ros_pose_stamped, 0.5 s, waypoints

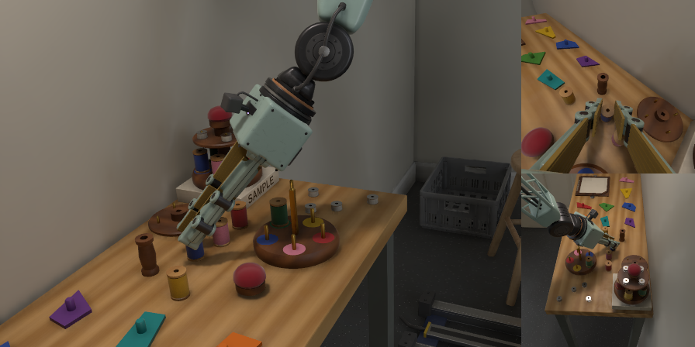R 851 -709 54, 43 -51 -74, -76 -65 0, 27. Camera 1490 -179 487, -78 -48 -39, -49 87 -9
pose: {position: {x: 0.8513, y: -0.7089, z: 0.0539}, orientation: {x: 0.847, y: -0.392, z: 0.327, w: 0.152}}
gripper: {position: 0.0268}

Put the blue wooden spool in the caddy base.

pose: {position: {x: 0.8278, y: -0.6662, z: 0.0958}, orientation: {x: 0.845, y: -0.396, z: 0.327, w: 0.153}}
gripper: {position: 0.0192}
